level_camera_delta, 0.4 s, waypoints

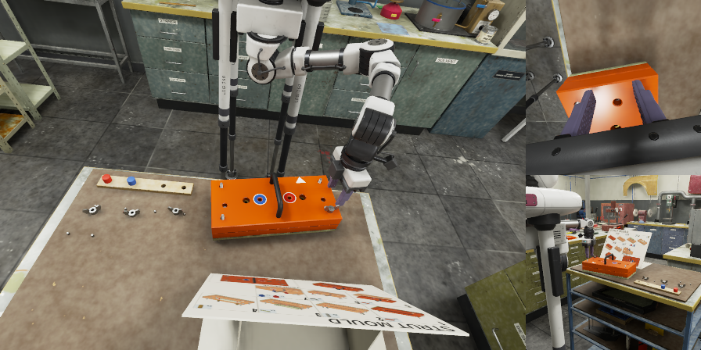R 250 540 415, -2 100 -1, 18 0 -98, 50. Base. Camera 649, 7 76 65, 100 -10 0

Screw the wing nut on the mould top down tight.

R488499472501469499501 B500500500
